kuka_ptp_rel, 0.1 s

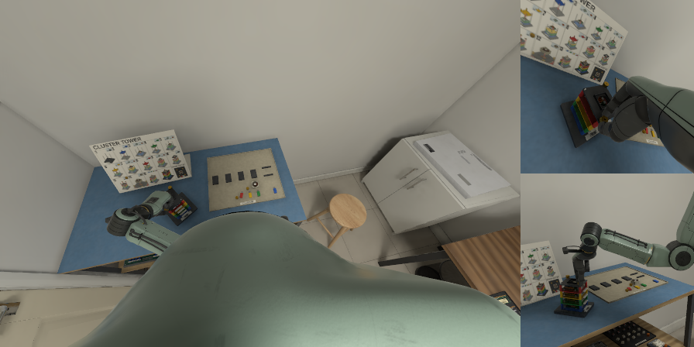R joints -55 13 98 -37 -96 65, 472 359 164, 3 0 -100, 95 -31 2, 4, tips 20 39 148, 22 70 151, 8 54 76, -13 52 67. Torso joints 826. Base. Camera 96 -15 941, 52 -11 -85, -20 -98 0

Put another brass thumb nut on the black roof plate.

PTP_REL {A1 -0.32, A2 2.57, A3 -3.78, A4 -0.88, A5 -4.41, A6 7.70}
GRIP(0.0)
SET_thumb({thumb_x 0.3, thumb_y -1.1, thumb_z 0.8})
SET_index({index_x -0.9, index_y 2.5, index_z 0.9})
